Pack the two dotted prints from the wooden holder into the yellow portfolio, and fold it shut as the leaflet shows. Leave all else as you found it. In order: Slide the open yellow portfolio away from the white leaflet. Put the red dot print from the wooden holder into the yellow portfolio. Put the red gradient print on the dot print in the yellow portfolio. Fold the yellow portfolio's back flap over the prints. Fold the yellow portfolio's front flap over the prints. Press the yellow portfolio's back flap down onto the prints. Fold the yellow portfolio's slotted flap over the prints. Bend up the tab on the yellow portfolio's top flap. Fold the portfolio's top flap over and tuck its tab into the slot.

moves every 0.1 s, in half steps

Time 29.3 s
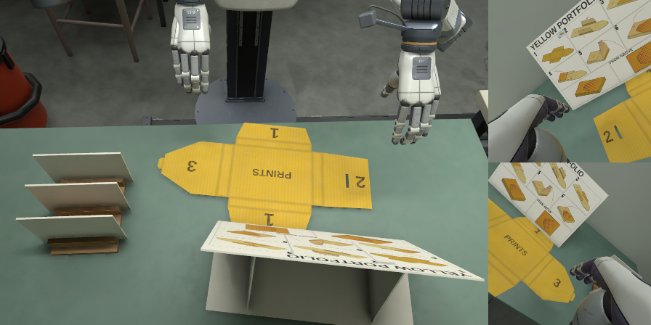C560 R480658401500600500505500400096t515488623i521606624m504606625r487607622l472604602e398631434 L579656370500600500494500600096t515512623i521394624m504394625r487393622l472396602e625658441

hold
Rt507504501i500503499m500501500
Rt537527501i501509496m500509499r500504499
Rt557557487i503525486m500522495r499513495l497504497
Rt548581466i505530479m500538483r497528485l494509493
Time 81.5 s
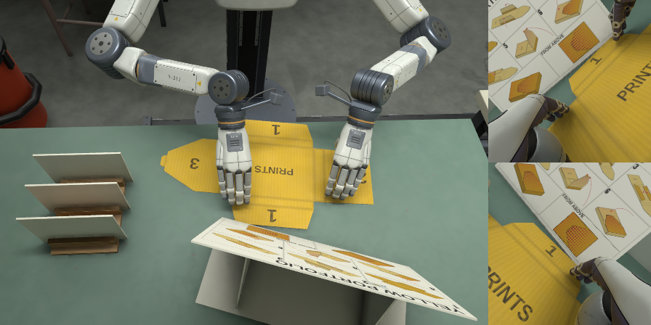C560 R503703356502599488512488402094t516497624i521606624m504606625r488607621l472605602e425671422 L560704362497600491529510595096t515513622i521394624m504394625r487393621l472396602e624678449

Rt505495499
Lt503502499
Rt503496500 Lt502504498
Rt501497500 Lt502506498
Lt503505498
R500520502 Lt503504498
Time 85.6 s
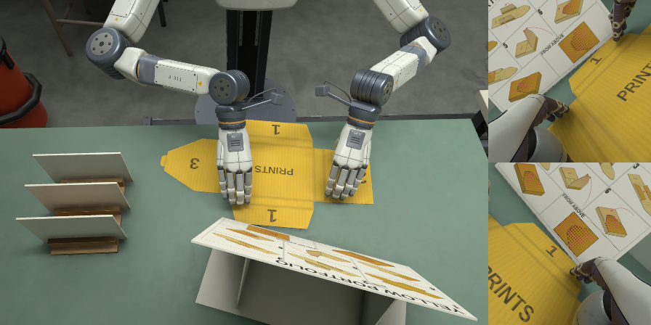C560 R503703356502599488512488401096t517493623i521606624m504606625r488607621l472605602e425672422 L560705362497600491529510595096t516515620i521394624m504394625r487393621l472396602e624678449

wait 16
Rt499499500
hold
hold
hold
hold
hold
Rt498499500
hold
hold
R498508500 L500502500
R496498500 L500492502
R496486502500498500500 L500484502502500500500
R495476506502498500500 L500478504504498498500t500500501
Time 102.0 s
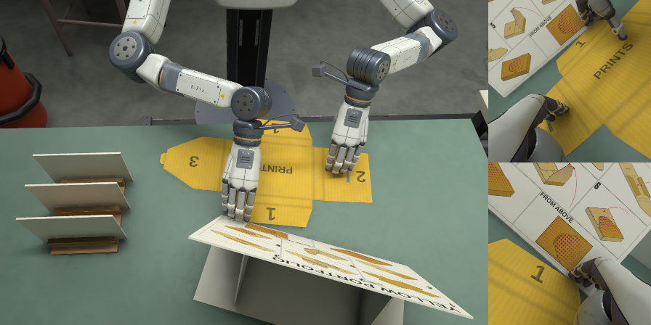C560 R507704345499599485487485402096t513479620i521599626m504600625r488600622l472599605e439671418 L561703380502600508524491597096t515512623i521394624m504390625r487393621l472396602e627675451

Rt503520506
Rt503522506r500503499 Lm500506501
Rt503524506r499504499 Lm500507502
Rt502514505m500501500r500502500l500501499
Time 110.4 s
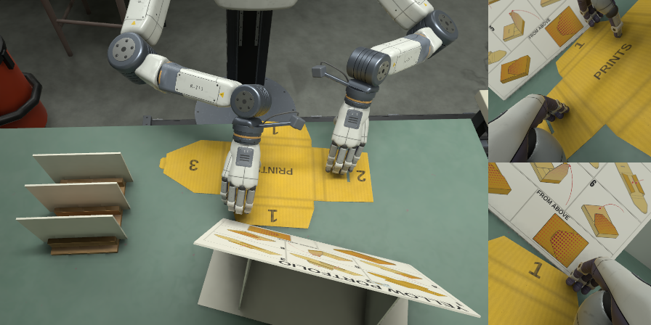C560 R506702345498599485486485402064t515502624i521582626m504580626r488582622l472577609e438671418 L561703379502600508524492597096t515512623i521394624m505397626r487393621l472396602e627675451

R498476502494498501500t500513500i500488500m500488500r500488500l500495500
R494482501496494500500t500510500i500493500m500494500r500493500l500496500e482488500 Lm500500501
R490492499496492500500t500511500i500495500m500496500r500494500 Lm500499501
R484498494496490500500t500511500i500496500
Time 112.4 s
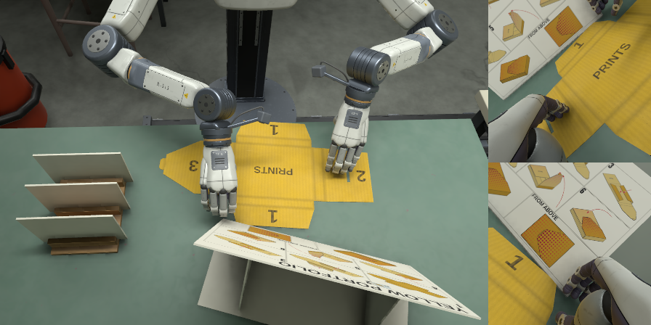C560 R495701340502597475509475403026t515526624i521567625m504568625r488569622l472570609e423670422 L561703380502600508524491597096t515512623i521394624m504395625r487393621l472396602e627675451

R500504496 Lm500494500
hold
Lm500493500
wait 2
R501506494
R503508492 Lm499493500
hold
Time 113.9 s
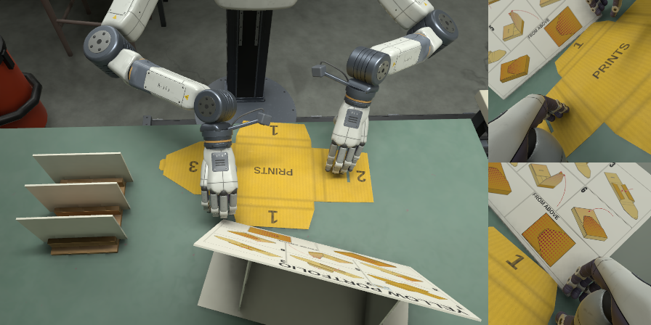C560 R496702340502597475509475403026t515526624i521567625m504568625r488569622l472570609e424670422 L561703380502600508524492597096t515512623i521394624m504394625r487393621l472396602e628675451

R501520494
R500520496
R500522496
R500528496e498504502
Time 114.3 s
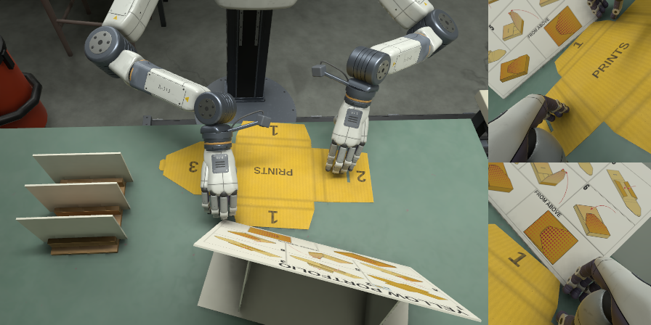C560 R496704340503597475509475404025t514528624i521567625m504568625r488569622l472570609e424672423 L561703380502600508524491597096t515512623i521394624m504392625r487393621l472396602e628675451

R499536494t501498501
R499540492 Lm500495500
R497542492t502496502
Lm500497500
Rt502495502
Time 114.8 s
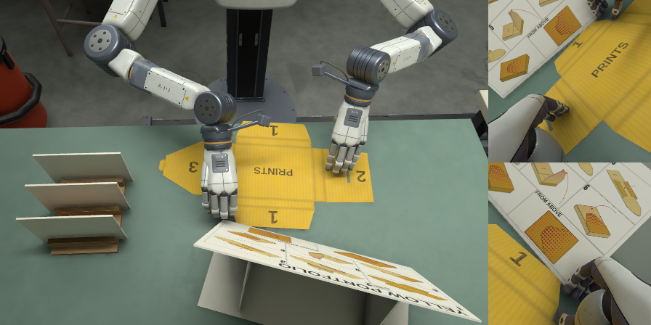C560 R496704340503597475509475404024t514529623i521567625m504568625r488569622l472570609e424671423 L561703380502600508524491597096t515512623i521394624m504391625r487393621l472396602e627675451

Rt503494502 Lm500498500
Rt503493502 Lm500499500
R501510490502500500500 Lm500499501
Rt503492502 Lm500500501
hold
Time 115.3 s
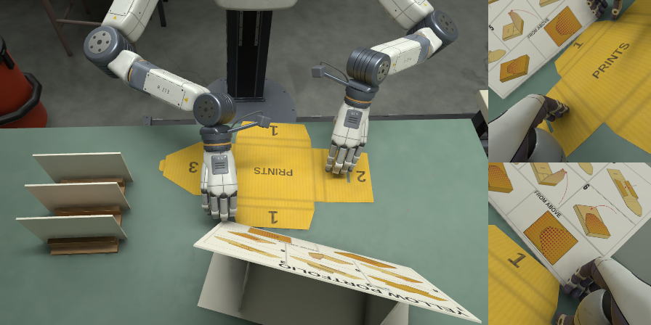C560 R496703339503597476509476403027t515525625i521567625m504568625r488569622l472570609e424671422 L561703379502600508524491597096t515512623i521394624m504394625r487393621l472396602e627675451

Rt503494501
hold
R500504496t502495501 Lm500498501
hold
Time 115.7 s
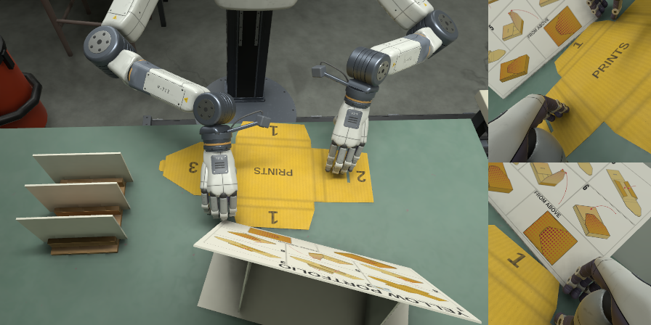C560 R496703339503597476509476403029t516524625i521567625m504568625r488569622l472570609e424671422 L561703379502600508524491597096t515512623i521394624m504393625r487393621l472396602e627675451

hold
Lm500498501
R500504496t500498500
Rt500499500
hold
Rt499500500
Rt499501500
Rt499499499i500502500m500502500r500502500l500502500
hold
Rt499497499i500504500m500503500r500503500l500504500
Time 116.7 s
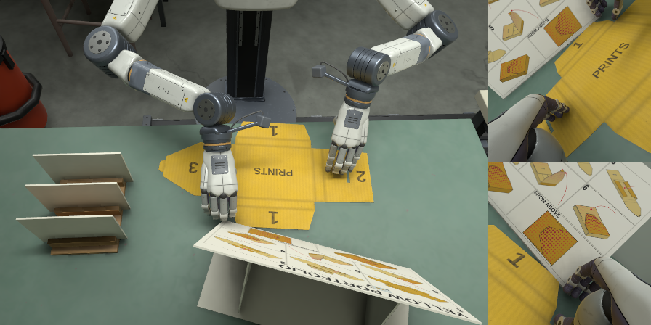C560 R496703339503597476509476403032t516522624i521569625m504570625r488570622l472572609e424671422 L561703379502600508524491597096t515512623i521394624m504394625r487393621l472396602e627675451

Rt499499500
Rt499498500i500504500m500504500r500504500l500504500
Lm500498502
Rt500496500i500503500m500503500r500503500l501503500
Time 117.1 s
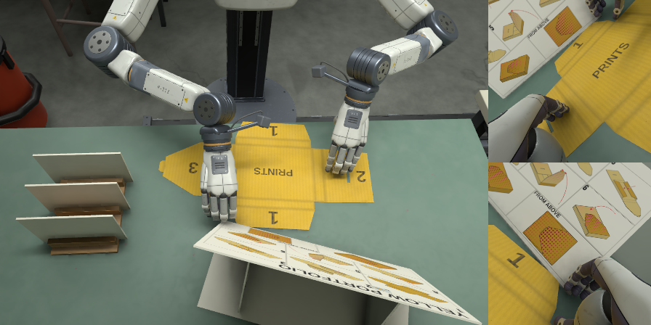C560 R496703339503597476509476403038t515520624i521574625m504573625r488574622l472577609e424671422 L561703379502600508524492597096t515512623i521394624m504394626r487393621l472396602e627675451

hold
Rt500498500m500502501l500501500
Rm500502501
Rm500502501 Lm499497500
Rm500502500
Rt500496501i500502500m500504500r500502500l500502500
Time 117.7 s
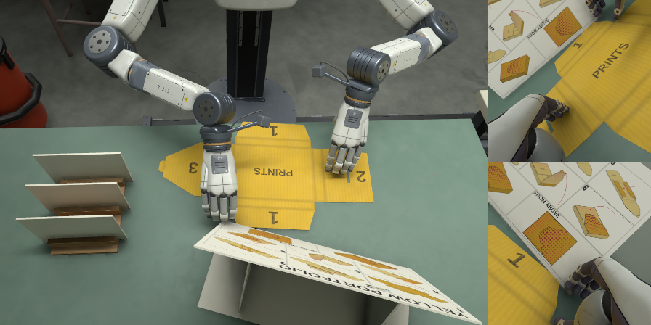C560 R496703339503597476509476403041t515519624i521575625m504575625r488576622l472578609e424670422 L561703379502600508524492597096t515512623i521394624m504393626r487393621l472396602e628675451

hold
Rt500495501i500501500m500504500
Lm500498500
Rt500493500i500502500m500505500r500502500l500501500
Rt500492500
Ri500501500
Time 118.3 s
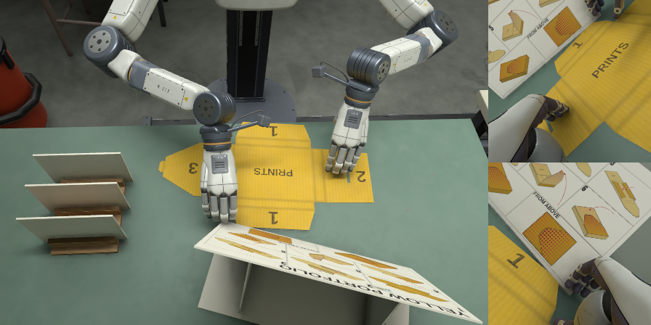C560 R496702339503597476509475403045t515518624i521578625m504578625r488579622l472580609e424670422 L561703379502600508524492597096t515512623i521394624m504393625r487393621l472396602e628675451

Rt501491500
Lm500499501
hold
Ri500502500m500504501r500501500l500502500
Rt500498500
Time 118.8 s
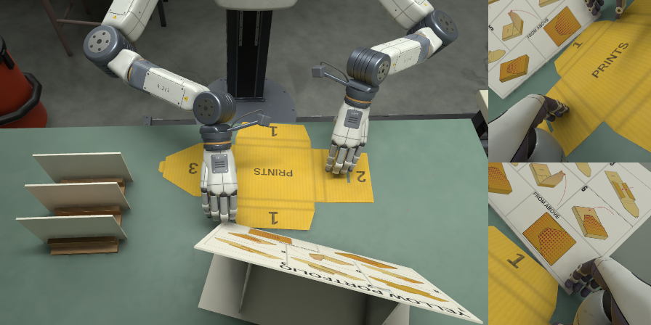C560 R496702339503597476509476403053t516512624i521580625m504581626r488580622l472582609e424670422 L561703379502600508524491597096t515512623i521394624m504393625r487393621l472396602e627675451

Ri500501500 Lm500500501
Rt499500500m500502500
Rt499498500i500501500m500503500r500502500l500502500
Lm500500502
Rt500499501
Ri500501500 Lm499501502
Rt500497500i500502500m499504500r500502500l501501500
R500510496t500496500
Lm500501501
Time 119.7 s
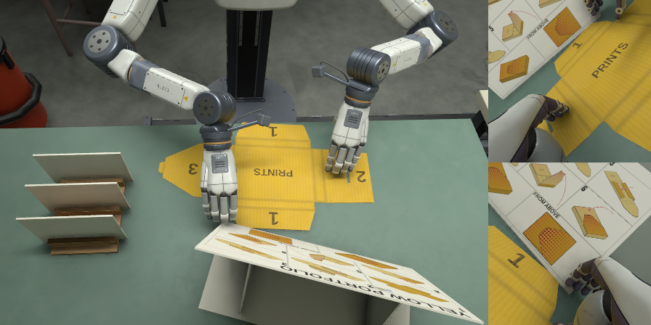C560 R496702339503597476509476403055t515512624i521582625m504584625r488583622l473585609e424670422 L561703379502600508524492597096t515512623i521394624m504393626r487393621l472396602e627675451

Rt500496500m500503500
Rt500497500
Rm500502500
Rm500501500 Lm500502501
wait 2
Rt500499500
Rm499500500
hold
Rm500499500
Lm500503501
hold
Lm500503502
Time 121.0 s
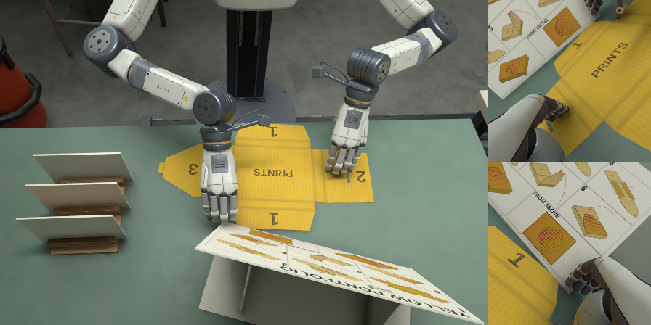C560 R496702339503597476509476403056t515512624i521582625m504583625r488583622l473585609e424670422 L561703379502600508524492597096t515512623i521394624m504393625r487393621l472396602e627675451

hold
hold
hold
hold
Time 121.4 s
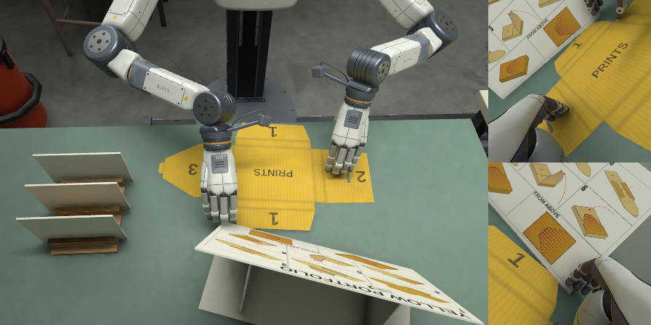C560 R496702339503597476509476403056t515512624i521582625m504583625r488583622l473585609e424670422 L561703379502600508524492597096t515512623i521394624m504393625r487393621l472396602e627675451

hold
Lm500504502
hold
hold
hold
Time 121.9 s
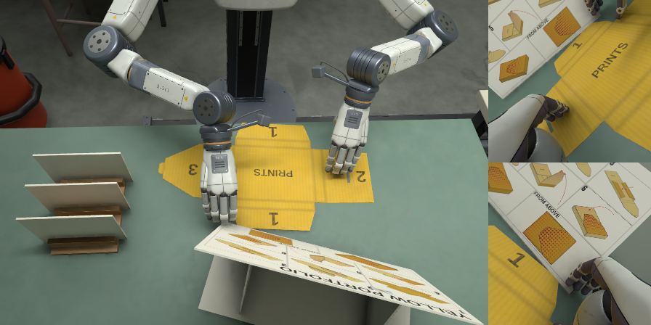C560 R496702339503597476509476403056t515512624i521582625m504583625r488583622l473585609e424670422 L561703379502600508524492597096t515512623i521394624m504393625r487393621l472396602e627675451

hold
hold
hold
hold
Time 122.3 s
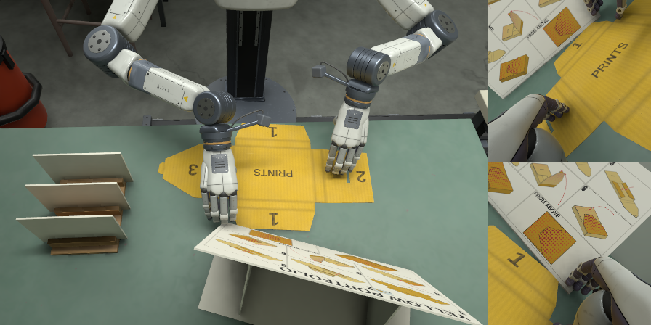C560 R496702339503597476509476403056t515512624i521582625m504583625r488583622l473585609e424670422 L561703379502600508524492597096t515512623i521394624m504393625r487393621l472396602e627675451

hold
hold
Rt499498500
Lm500505501
hold
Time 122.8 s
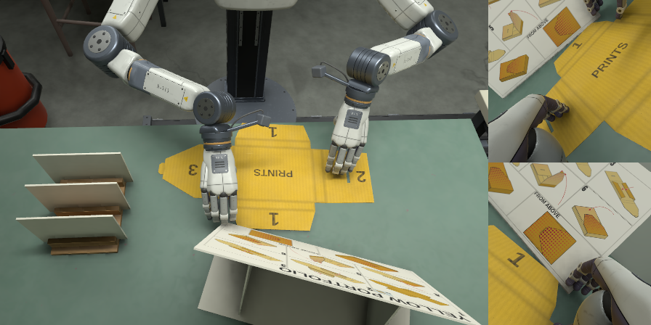C560 R496702339503597476509476403056t515512624i521582625m504583625r488583622l473585609e424670422 L561703379502600508524492597096t515512623i521394624m504393625r487393621l472396602e627675451

hold
hold
Rt500498500 Lm500505502
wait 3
Lm500505503
Rt501498501
hold
hold
Lm500505502
hold
hold
Lm500505501
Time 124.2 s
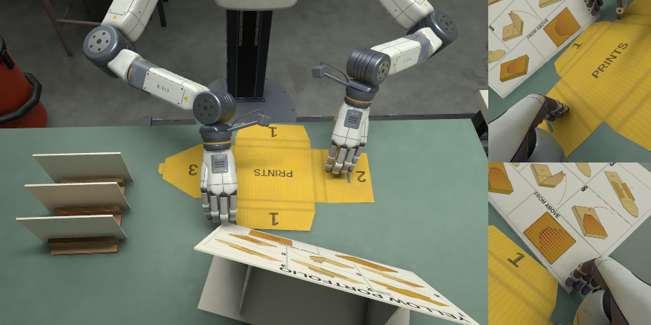C560 R496702339503597476509476403056t515512625i521582625m504583625r488583622l473585609e424670422 L561703379502600508524492597096t515512623i521394624m504393626r487393621l472396602e627675451

hold
Rt500497500
hold
Rt500497499
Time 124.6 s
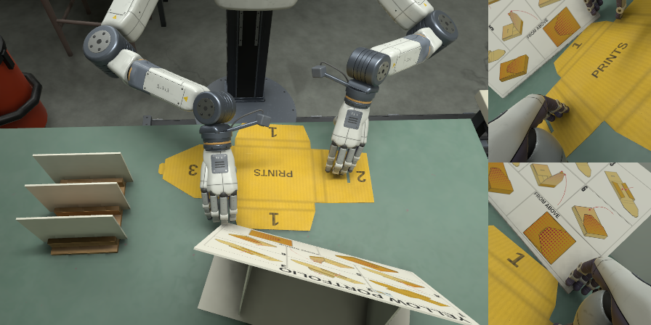C560 R496702339503597476509476403056t515511625i521582625m504583625r488583622l473585609e424670422 L561703379502600508524492597096t515512623i521394624m504393625r487393621l472396602e627675451

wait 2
Rt500498500
hold
Rt500499501 Lm500506502
Rt500500501
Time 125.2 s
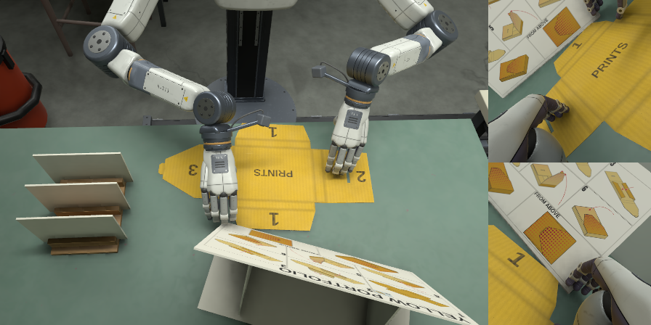C560 R496702339503597476509476403057t515511624i521582625m504583625r488583622l473585609e424670422 L561703379502600508524492597096t515512623i521394624m504393625r487393621l472396602e627675451

hold
hold
hold
Rt499499500
hold
hold
hold
hold
hold
hold
hold
Lm500506503
hold
hold
hold
hold
Lm500506501
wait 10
R500528498
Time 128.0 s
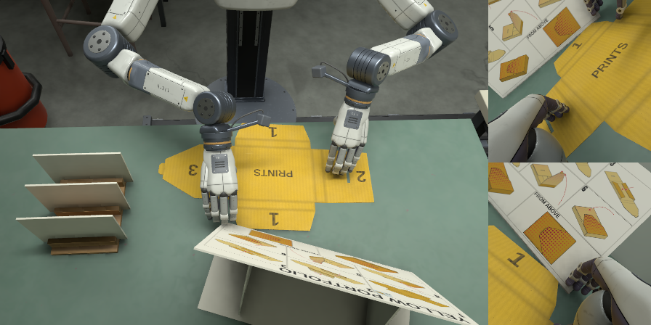C560 R496702339503597476509476403057t515511624i521582625m504583625r488583622l473585609e424670422 L561703379502600508524492597096t515512623i521394624m504394625r487393621l472396602e627675451

R498542498500500502500t499503500i500497500m500496500r500497500l500497500
R498542498502500504500t500507500i500496500m500498500
R499538492504502504500t502517498i500491499m500495499r500494500l500495500 Lm501507502
R499536486502502504500t503528495i499485498m500492499
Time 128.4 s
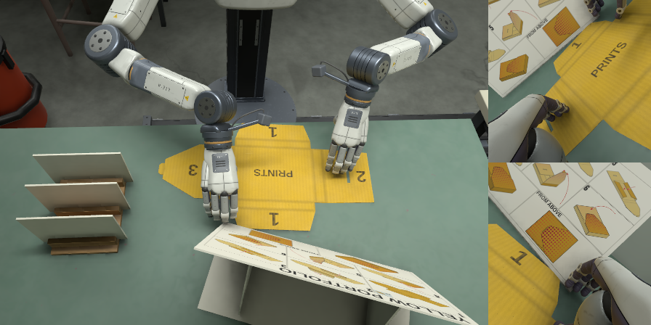C560 R496703340502597478509478403049t514515624i521577625m504580625r488580622l473581609e425670422 L561703380502600508524492597096t515512623i521394624m504391625r487393621l472396602e627675451

R500536482t503532492i499485497m500491498r500495500l500495500 Lm501509502
R500528484t502524493i500486497m500490498r500496500l500496500
R501516490t500507499i500492499m500492499r500494500l500494500
R502514496t499494504i500499501m500496501 Lm499507502
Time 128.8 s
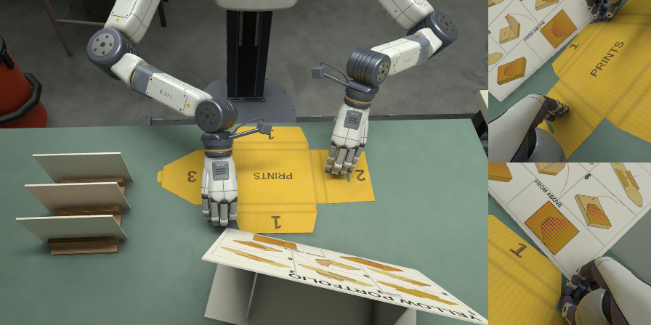C560 R496706338501597477509477403002t517548616i521561622m504568623r488573622l473575609e426671422 L561703379502600508524492597096t515512623i521394624m505394625r487393621l472396602e627675451

R502520500t498476508i500511503m500503502
R502528500t498476507i501513503m500504502
R502536500t498472507i501513503
R502544500t498468508i500503501
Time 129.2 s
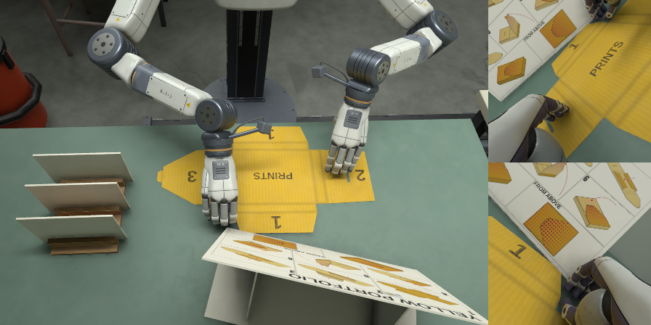C560 R496706337502597476509475403012t516545618i521573626m504570625r488571622l473573609e426672422 L561703379502600508524492597096t515512623i521394624m504393625r487393621l472396602e627675451

R500554500t498463507i500497499
R500564500t498459507i500496499
R500572500t499454507
R498578500t499451507
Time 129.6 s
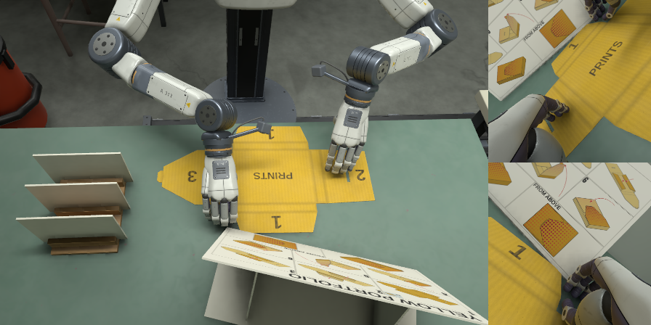C560 R496706337503596474509474404012t516544617i521571625m504570625r488571622l473573609e426673422 L561703380502600508524491597096t515512623i521394624m504392625r487393621l472396602e627675451

R498582500t500449506 Lm499510502
R498584500t501446506 Lm499511502
Rt502446506
Rt500471509i500499500
Rt500486507i500495499m500498500 Lm500511503
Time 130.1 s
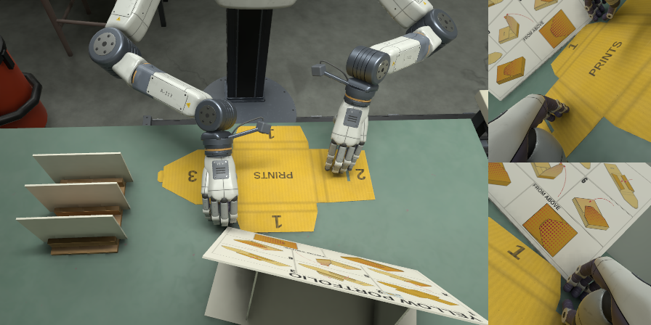C560 R496706337503596473509473404012t515543616i521570625m504570625r488571622l473573609e426673423 L561703380502600508524491597096t515512623i521394624m503392625r487393621l472396602e627675451

Rt501494505i499491498m500496499 Lm500512503
Rt501496504i499489498m500494499
R498574498t500493505i500490498
R498558500t500489506i500492499m501496500
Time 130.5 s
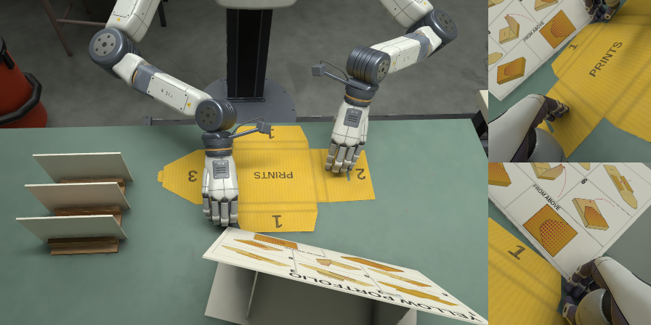C560 R496707337503596471509471405007t516548616i521570625m503570624r488571622l473573609e426674423 L561703380502600508524492597096t515512623i521394624m504393626r487393621l472396602e627675451

R498542502t499485507i500494500m501497501e502496496
R500526504t499483507i500496500m500498501 Lm500511501
R499514508t499481507i500497500
R501502512t499480506m500499500 Lm500508501
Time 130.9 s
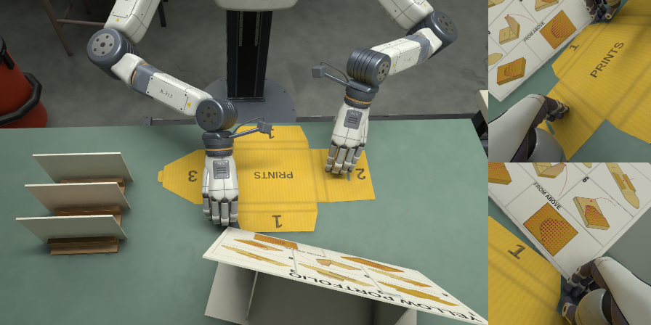C560 R496706338502597475509475404008t517546618i521569625m504570625r488571622l473573609e425672422 L561703379502600508524492597096t515512623i521394624m504397625r487393621l472396602e627675451

R501498512t498480506i500499500 Lm500506502
R501500506t498479505i500503500m500501500
Rt498480504 Lm500505502
Rt498480504 Lm500504502
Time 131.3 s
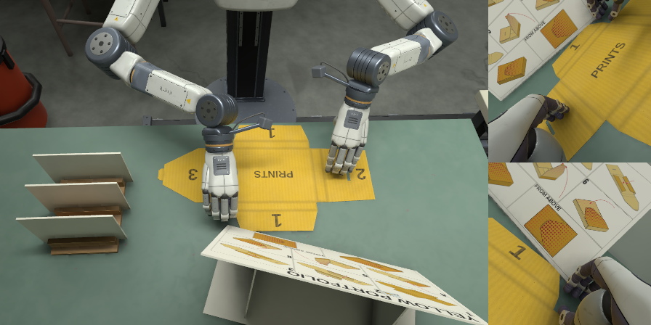C560 R496704339501597476509476403022t516533622i521570625m504570625r488571622l473573609e425671422 L561703379502600508524492597096t515512623i521394624m504397625r487393621l472396602e627675451

Rt498480503 Lm500503502
Rt498480503 Lm499502502
Rt499480503 Lm499501501
Rt499480502
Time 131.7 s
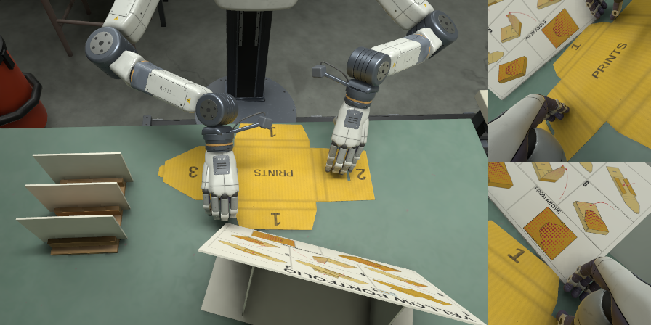C560 R496704339501597476509476403028t515527623i521571625m504570625r488571622l473573609e425671422 L561703379502600508524492597096t515512623i521394624m504397626r487393621l472396602e627675451

R500504496500500500500t499480502 L500502496500500500500m500500501
Lm500499501
Rt499483501 Lm500498501
Rt499488501 Lm500497499
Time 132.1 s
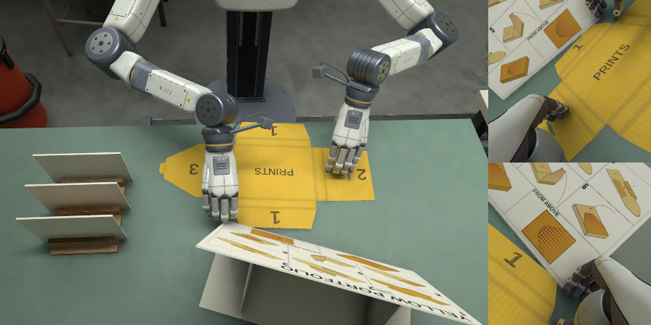C560 R496703339502597476509476403036t515519625i521571625m504570625r488571622l473573609e425670422 L561703379502600507524492597096t515512623i521394624m504397627r487393621l472396602e628675451

Rt499489501 Lm500496499
Rt499491501m500502501
Rt499492500
Rt500493500
Rt500494500
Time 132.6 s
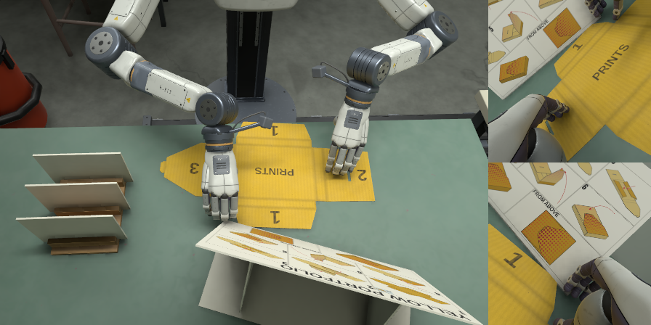C560 R496703339502597476509476403037t515518625i521571625m504570625r488571622l473573609e425670422 L561703379502600508524492597096t515512623i521394624m504393626r487393621l472396602e627675451

Rt500495500
Rt500496500
Rt500497500m500502500
Rt500498500
Rt500499500 Lm500501500
Rt500499500
Rt501500500
Rt501501499
hold
Rt501502500m501500500
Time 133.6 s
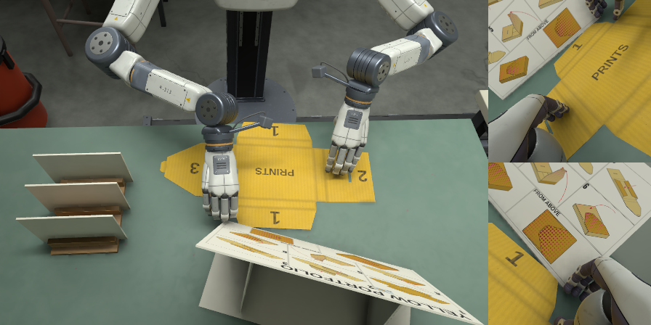C560 R496703339502597476509476403036t515520624i521571625m504571625r488571622l473573609e425671422 L561703379502600508524492597096t515512623i521394624m504394625r487393621l472396602e627675451

Rt501502500
Rt501503500m500499500
hold
Rt500502501
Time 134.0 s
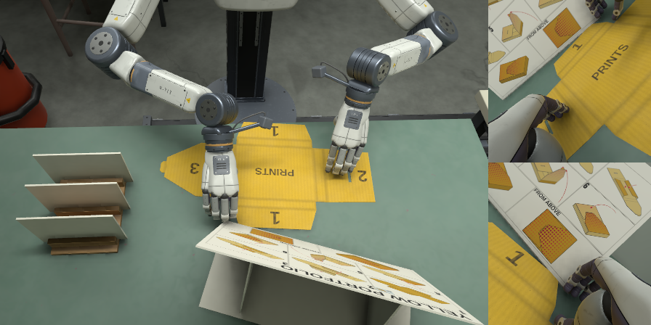C560 R496703339502597477509477403033t515522624i521571625m504571625r488571622l473573609e425671422 L561703379502600508524492597096t515512623i521394624m504394625r487393621l472396602e627675451

hold
hold
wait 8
Rt500501499
hold
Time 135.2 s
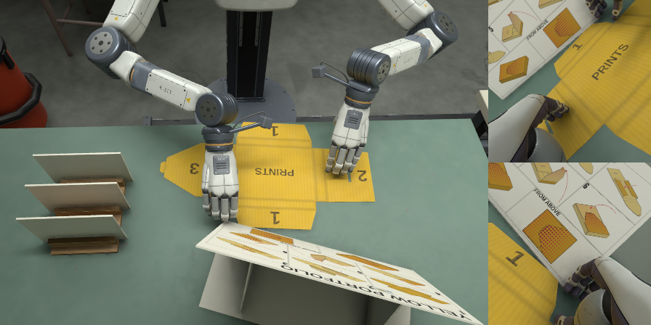C560 R496703339502597477509477403032t515524625i521571625m504570625r488571622l473573609e425671422 L561703379502600508524492597096t515512623i521394624m504394625r487393621l472396602e627675451

hold
Rt500499500 Lm500499500
hold
hold
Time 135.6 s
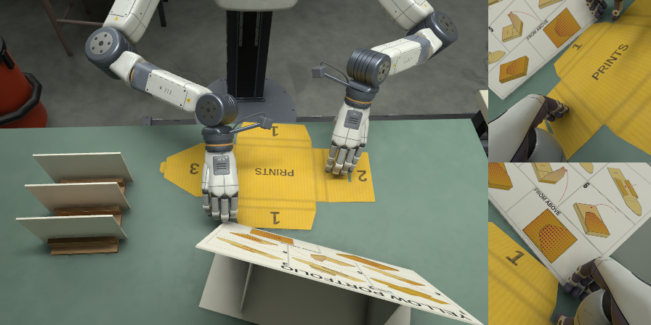C560 R496703339501597476509476403031t515524624i521571625m504570625r488571622l473573609e425671422 L561703379502600508524492597096t515512623i521394624m504394625r487393621l472396602e627675451

hold
Rt500498501
hold
hold
Lm500501500
Rt500497501
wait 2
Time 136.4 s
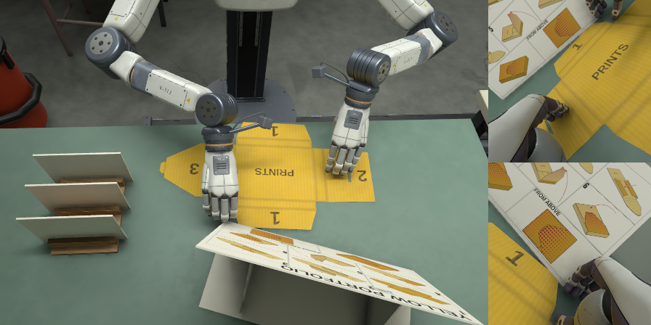C560 R496703339502597476509476403031t515524625i521571625m504570625r488571622l473573609e425671422 L561703379502600508524492597096t515512623i521394624m504394625r487393621l472396602e627675451

hold
Rt499496500
hold
hold
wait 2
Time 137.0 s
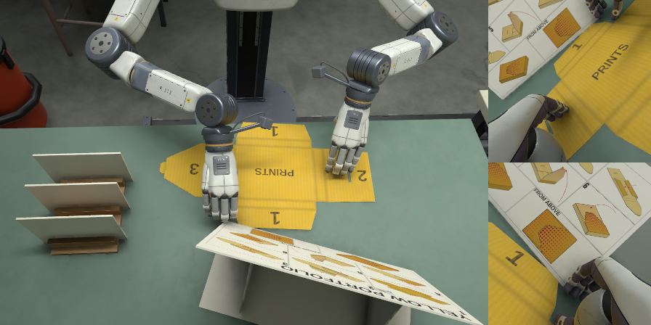C560 R496703339502597476509476403031t515524624i521571625m504570625r488571622l473573609e425671422 L561703379502600508524492597096t515512623i521394624m504394625r487393621l472396602e627675451

Rt499496501
hold
hold
hold
Rt499495501
Lm501500500
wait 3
Lm500499500
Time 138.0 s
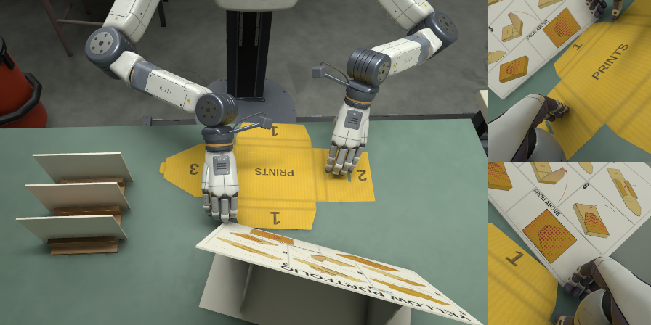C560 R496703339502597476509476403031t515524625i521571625m504570625r488571622l473573609e425671422 L561703379502600508524492597096t515512623i521394624m505394625r487393621l472396602e627675451

Rt499494500
Lm499499500
R498502504 L500498500
R497492510 L500492500
R493484511502500498500 L500480498
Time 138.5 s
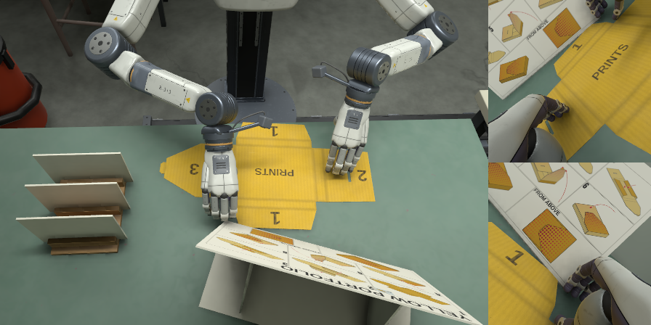C560 R496703340501597477509477403034t515521624i521571625m504570625r488571622l473573609e424671422 L561703379502600508524492597096t515512623i521394624m504393625r487393621l472396602e627675450

R491478507503502494500t500499500 L498468498m500501500
R488480499507506487500t501503500 L490462497500502500500
R489486493510508477500t501504500 L481466492498504498500
R483488486513512471500 L465476485496508496500
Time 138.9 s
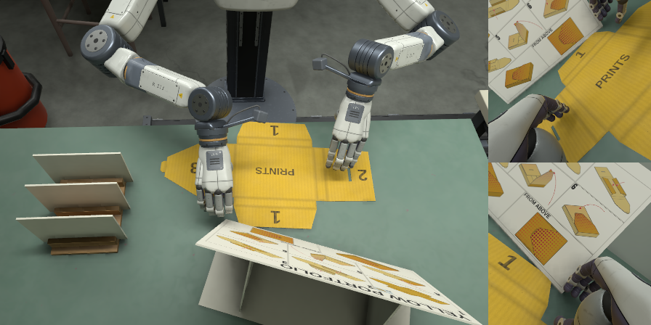C560 R494699340509598481504480402034t515521625i521571625m504570625r488571622l473573609e422670423 L560696378503600508525492596096t515512623i521394624m504394625r487393621l472396602e626672447

R481488484515514467500t500502500 L448486479497512494500
R478488482517514467500 L434494474495514491500
R480490482517512467500 L426496471493516491500
R480488482515514465500 L422496471493518491500
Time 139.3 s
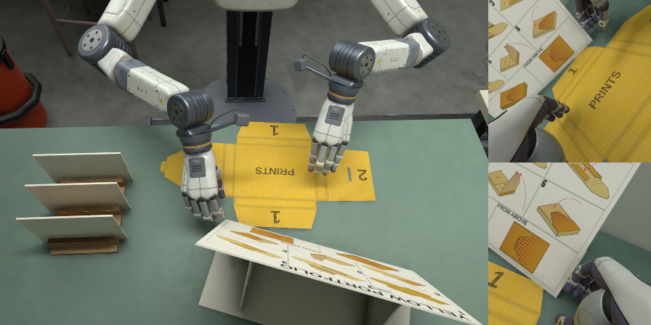C560 R491697337530595490491492401032t515523625i521571625m504570625r488571622l473573609e420671424 L548694373508600504534494594096t515512623i521394624m504394625r487393621l472396602e617672439

R482488482515514465500 L422496471493518491500
R479490484515514465500e492500503 L422498471493516491500
R479492484517512467500 L422498471493516491500
R479490484517514467500 L424498471493516491500
